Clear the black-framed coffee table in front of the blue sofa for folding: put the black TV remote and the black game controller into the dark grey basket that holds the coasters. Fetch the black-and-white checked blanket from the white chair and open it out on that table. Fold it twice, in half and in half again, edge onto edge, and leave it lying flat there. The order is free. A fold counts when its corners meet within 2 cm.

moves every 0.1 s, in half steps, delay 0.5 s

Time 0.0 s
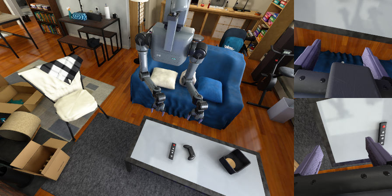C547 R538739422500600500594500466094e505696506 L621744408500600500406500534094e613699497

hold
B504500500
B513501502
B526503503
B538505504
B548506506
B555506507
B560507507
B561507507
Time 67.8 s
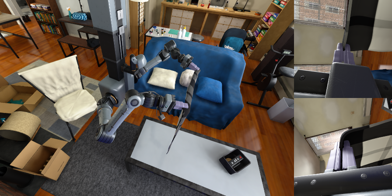C547 R565630359598517497483598501007e453671335 L603630447573520434485598514003e553661550

B500500509
B500500505
hold
hold
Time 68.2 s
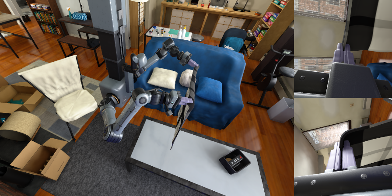C547 R572630367598517504483598500007e462671336 L604630457577520439484598513003e547661557

R500500500 L500500500
hold
hold
hold
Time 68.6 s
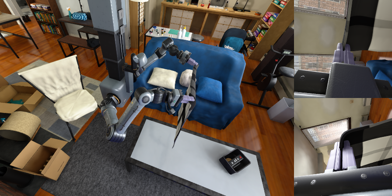C547 R574630369598517506483598500007e464671336 L604630460578520441484598512003e546661558

hold
hold
hold
hold
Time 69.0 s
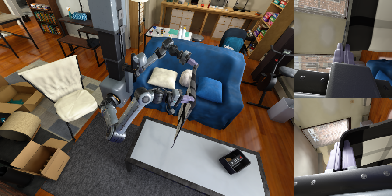C547 R574630369598517506483598500007e464671336 L604630460578520441484598512003e546661558

hold
hold
hold
hold
hold
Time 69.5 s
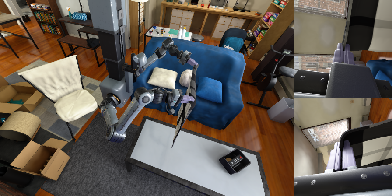C547 R574630369598517506483598500007e464671336 L604630460578520441484598512003e546661558

hold
hold
hold
hold
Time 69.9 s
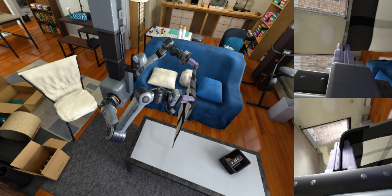C547 R574630369598517506483598500007e464671336 L604630460578520441484598512003e546661558

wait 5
R507504490 L508504493
R519508481500504500500 L521508481
R533514465501506498500 L539514468498498499500
R548518450499508497500 L554518456497496496500
R559526438497510496500 L566526442497496496500
R565530430499514497500 L574530435497496496500
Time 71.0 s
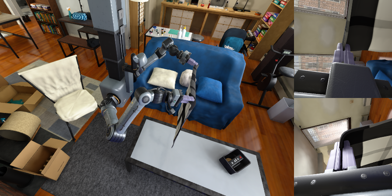C547 R574631369598518506482598500007e464671336 L605631459578521441484598512003e546661558

R570530426499514497500 L579532433497496496500e522512444
R571530427497514496500 L582532432497496496500e519510440
R571532424498514495500 L579530433496496495500
R569532423500514496500 L579530433496494495500
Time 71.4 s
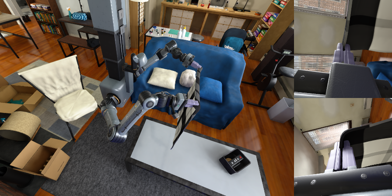C547 R582634361599517501483599500007e467675336 L614634451579519442485598512003e551663550

R569532423499514497500 L581532434497494496500
R569530423497516496500 L581532434497496496500
R568530425499516497500 L580532436496496495500
R564534427499514497500 L577534438496494495500
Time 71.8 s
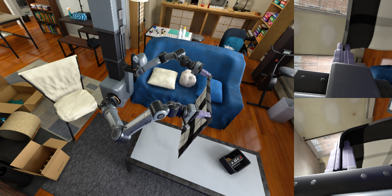C547 R598641345599515492485599501007e474678338 L632641436581517443487599510003e555665536

R553542435499512497500 L564540450
R538552448499512497500 L549550462499496497500
R518566469500508500500 L528566481500496500500
R503578486501504503500e487536477 L508578493501496503500e512530511
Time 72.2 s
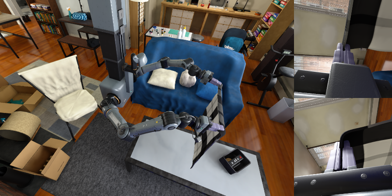C547 R614648329598513483487599502007e484679345 L649648420582514445489599508003e557669516

R486584497502500505500 L490584506502498505500
R475586505503496508500 L478588511504500506500
R463588510502494510500 L467588517506500510500
R452588516503492513500 L456588520507500513500
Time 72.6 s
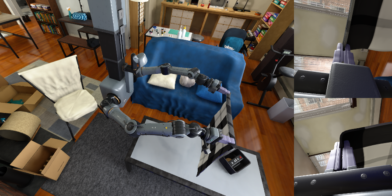C547 R624659317596512476489599503007e490683349 L661659409584512447490599507003e557675501

R443586518502490514500 L448586523507498513500
R438584520502488514500 L440584525507498513500e509522552
R433584522503490515500 L434584527507498513500e507520548
R429584524503492517500 L432586528509498514500e505524543
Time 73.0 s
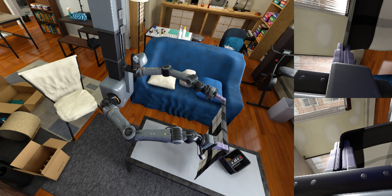C547 R621677317596517477484599504007e482692340 L658678410583517447486599509003e561682511

R426584525501492516500 L429586529509498514500e502524539
R425584524501490516500 L429582529509498514500e501524534
R426584525501490516500 L429586529509498514500e501526528
R426582525501492516500 L428584531509498514500e501524525
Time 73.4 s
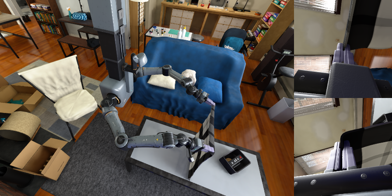C547 R609697322595527485474596504007e468700332 L646696414582527449477596514003e563687523

R424584526502492514500 L428584531509498514500
R424586526502492514500 L426584530508498515500
R424584526501492516500e440502494 L425584527509498514500
R425584527501492516500e444496496 L429584529509498514500
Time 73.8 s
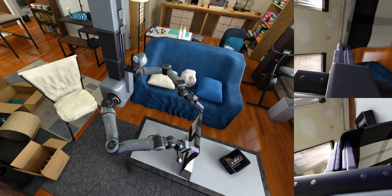C547 R593715327592538491462593502007e454705327 L630715420579537452468593519003e563693530

R425584527501492516500 L429584529509498514500
R425584529501492516500 L427584528509496514500e499526493
R425582529501492516500 L426582525508496515500
R425580527501492516500 L426582525508498515500
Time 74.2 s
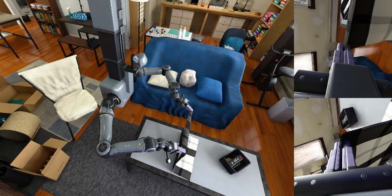C547 R576734333588548497452588501007e439707325 L613734426575548455459588524003e563700534

R425580527498494517500 L427580528508498515500
R425580527498494517500 L427578528508496515500e498524479
R425580527498494517500 L426578525509496514500e505500469
R425578527498494517500 L426578525509496514500e506478458
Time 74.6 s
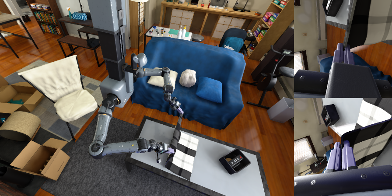C547 R560752339582558502442582498007e428707325 L597752432571558459450582528003e563706534

R425578527498494517500 L426578525508496515500e505468451
R428578526499494515500 L427580528508496515500e503470445
R426578525499494515500 L427580528510496516500e502476438
R425578527498494517500 L425578527510496516500e494486432
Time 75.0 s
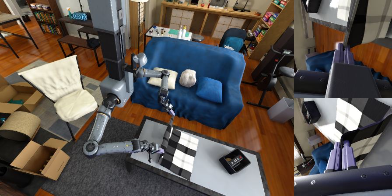C547 R543770345574567505433574494007e419707326 L581770438565567464441574532003e563711530

R425576527498496517500 L425576527508496515500e493510443
R428572526499496515500 L428572526506496514500
R431564525500496513500 L431564525506496514500e487540464
R436554523498496513500 L436556523505494512500e484524449
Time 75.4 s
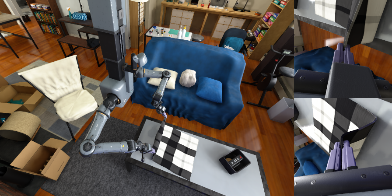C547 R527788351565576508425565490007e414707327 L564788444558576470432565534003e564705518

R443544520497498510500 L441546519504494509500e484512440
R444538516499500506500 L445536519504494506500e482510439
R446532517499500506500 L447532520502494505500e477508439
R448530518499500506500 L448532518502494505500e469506433
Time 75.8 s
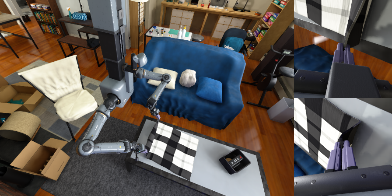C547 R511804357555583509418556486007e411708328 L548804450550583476425556535003e562711508

R455528517500500504500 L453526517503494504500e473504434
R461524514498500504500 L461522514503496504500e472502445
R470516510 L472516510503496504500e482504466
R483510507501500503538 L483510507501496503540
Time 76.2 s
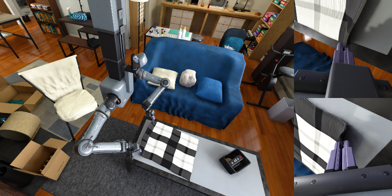C547 R497814362549587509415550485007e408708329 L535814455546586480420550533003e557713494

R494504504 L491504504501498503540
R499502502500500500500 L499502502502500501540
L500500500500500500540
L498500499500500500536
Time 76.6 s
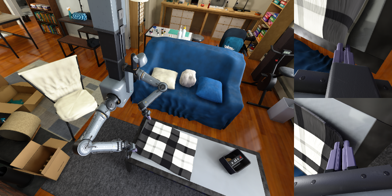C547 R488820365547588508413547484007e407708329 L525820458545588483418548531003e551714482

hold
hold
hold
hold
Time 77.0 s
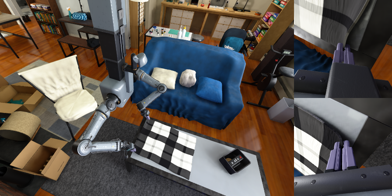C547 R487821366546588508413547485011e406708329 L524821459544588484417547530016e551715481

hold
R492494498 L492494503e496492487
R481488497 L483488507e486484470
R467480494501502503500 L470482510e478480460
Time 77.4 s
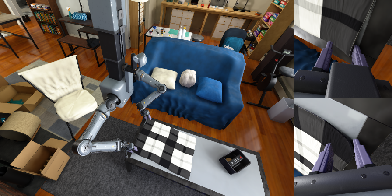C547 R487821366546588508413547485045e406708329 L524821459544588484417547530045e551715481

R463476492500506504500 L465476511501500503500e479480462
R474476493501514507500 L473476509503500508500e494474486
R486480497501522512500 L483480507506500514500e511464513
R498480499503528517500 L494480504507500517500e527464532
R504484500503530520500e519514494 L496482500507500517500e531472545
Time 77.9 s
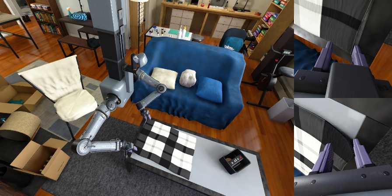C547 R484819366546588508413547485045e403703330 L521819460544588484417547530045e548713476

R502484501501532521500 L494482499507500517500
R503482499501532521500 L497484496506500519500
R503486499502530519500 L498486499506500519500
R504486502501528516500 L496484498505500516500
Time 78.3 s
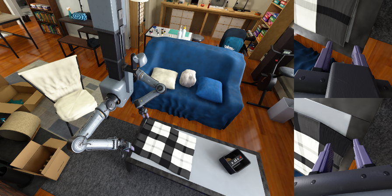C547 R478814365540592503408540497045e400701331 L516814461537592487414540531045e550706477

R502488501500522513500 L496488498503500511500
R500492500502514510500 L499492497503500508500
hold
R499500502499502502500
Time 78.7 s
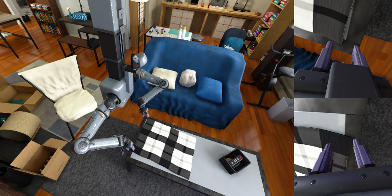C547 R479810364526597497406526520045e408705329 L515810461524597492409526533045e556701488

R498500499499500502500 L497500501
hold
hold
R500508504500502500500 L504508500500502500500
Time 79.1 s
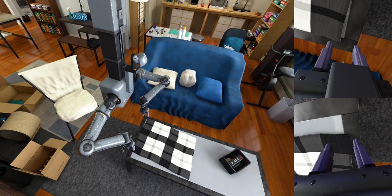C547 R479808364517598494408518534045e413708327 L514808461516598494407517534045e558699492

R500518509500504500500 L512518499500504500500
R501530516500506500500 L521530499500506500500
R502540519500508500500 L525540499500508500500
R503542517500508500500 L523542498500508500500
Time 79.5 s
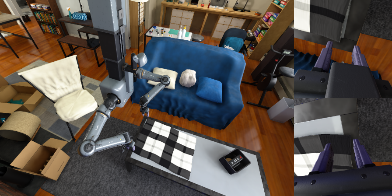C547 R479808364516599494407517534045e414709327 L514808461516598494407517534045e558699492

R501540512500506500500 L519540498500506500500
R502536505 L513536497e505530516
R504532500 L505532498e503540520
R503522499 L503522499e501534516
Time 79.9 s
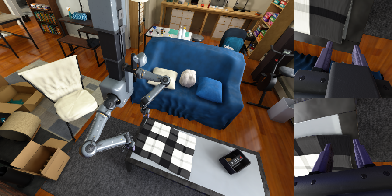C547 R479813367516599493409517537045e418713327 L517813461516598494409517537045e559703496

R503514499 L504512497e503514508
R512506495 L513506493e499500502
R521502490 L521502490
R527500487 L526500489
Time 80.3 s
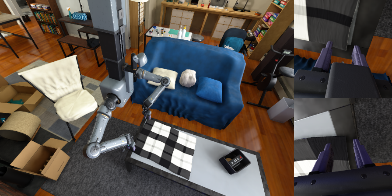C547 R480821369515599493410517540045e421718327 L521821460516599493410517540045e560710500

R533498483 L531498487
R531490487 L527490487
R517480493 L518480491
R514478494 L514478494
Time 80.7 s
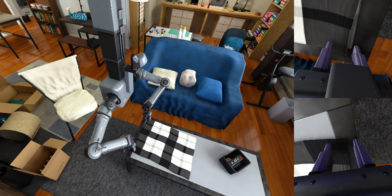C547 R480824369514599494410516540046e422719327 L521824460515599494410516541046e560711501

R518480491 L517482493
R520490492 L520490492
R514500494 L514500494
R506510496 L506508496
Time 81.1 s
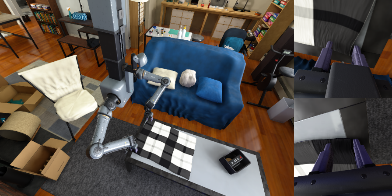C547 R486822366515599493410517540045e424719327 L527822457516599493410517540045e561709503

R501514498 L500514500
hold
hold
R500500500 L501500498
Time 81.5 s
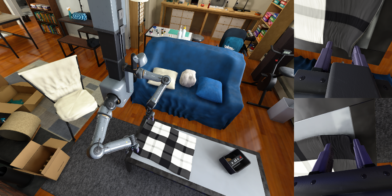C547 R490819365516599493410517540045e426719327 L531819456516599493410517540045e561707504

R500500500500500500460 L501500498500500500460
R500500500500500500460 L500500500500500500460
R500500500500500500460 L500500500500500500460
hold
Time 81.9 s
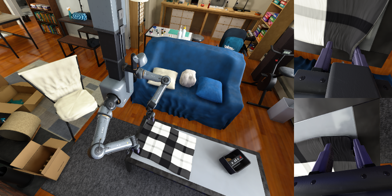C547 R490821364516599493410517540045e427720327 L531821456516599493410517540045e561708504

L500500500500500500470
R500500500500500500465
hold
hold
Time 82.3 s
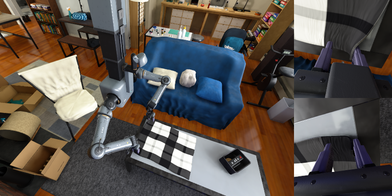C547 R490821364516599493410517540045e427720327 L531821455516599493410517540037e561708504

hold
hold
R500496500 L499496502
R497488501503500504500 L499488502503500504500
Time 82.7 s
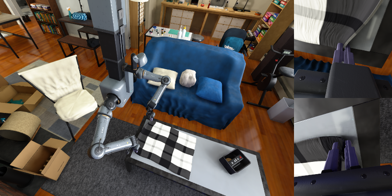C547 R490821364516599493410517540003e427720327 L531821455516599493410517540003e561708504

R496474500504500509500 L498472504504500509500
R495456497506500514500 L497456505506500514500e508464520
R495440497507500517500 L498440508507500517500e506452523
R496424498508500520500e512490495 L497424505508500520500e504442527
R497422496506500519500e525478495 L500422504507500517500
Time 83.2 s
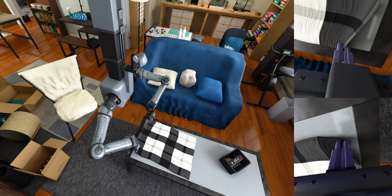C547 R490820364515599493410517540003e427719327 L531821456515599493410517540003e561707504

R500434496504500513500e528464494 L504434502507500513500
R504442497503500511500e523464494 L503444499504500509500
R504446497504500509500e522458496 L503446499504500506500
R505444498503500508500 L504446500504500506500
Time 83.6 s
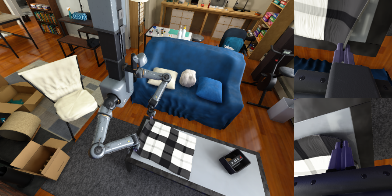C547 R489809364505600498409506541003e429716326 L530809457504600498409505541003e563697509

R505442496503500508500e517438497 L505442498505500507500e497482510
R504440497504500506500e515432501 L506440496504500506500e493462510
R506436496502500505500e515434506 L506440496504500506500
R506436496503500508500e512436504 L507438499504500506500
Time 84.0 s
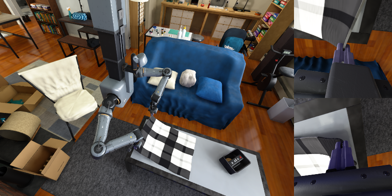C547 R489795363496600502409495541003e434708325 L531794457496600501409496541003e562688514

R506448496e510446507 L504448500504500506500
R504466497500500504500e509468505 L503466499
R501484498501500503500e504486502 L501484498501500503500
hold
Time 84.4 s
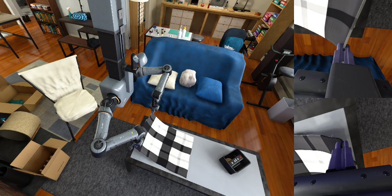C547 R491781363491600504409490540003e436694325 L532781456491600504409491541003e561679516

R500500500
hold
hold
L499500502
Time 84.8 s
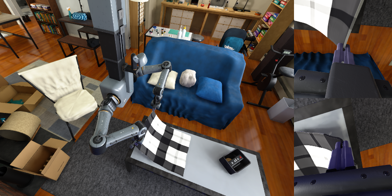C547 R491771362488599505410486541003e438686326 L533771456488599505410487540003e560675518

hold
hold
hold
B504500500
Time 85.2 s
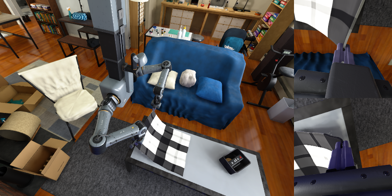C547 R492771362488599506410486540003e438686326 L533771456487599505410486540003e560675518

B513500500
B526500500
B539499500
B549499500
B556499500
B560499500
